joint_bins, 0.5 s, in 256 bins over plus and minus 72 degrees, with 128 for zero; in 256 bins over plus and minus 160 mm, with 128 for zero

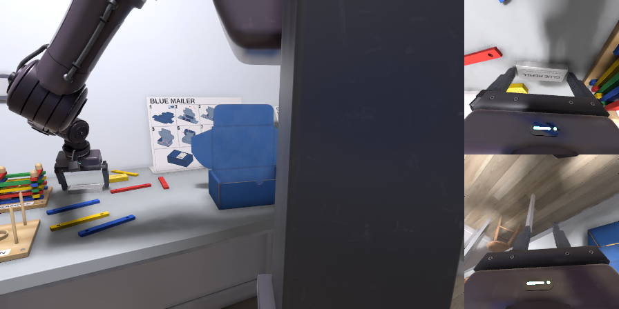R joints 17 61 -50 128 -70 -52 133, 329 -209 91, 26 0 -97, 1 100 0, 46. L joints 2 38 23 63 -47 -40 41, 477 599 23, 41 14 -90, -32 95 0, 110. Torso joints 851. Base. Camera -349 99 302, 98 5 -21, 5 -100 1

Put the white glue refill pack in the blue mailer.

128 128 128 128 128 128 128 106 128 128 126 127 131 129 127 246 128 128 128 128
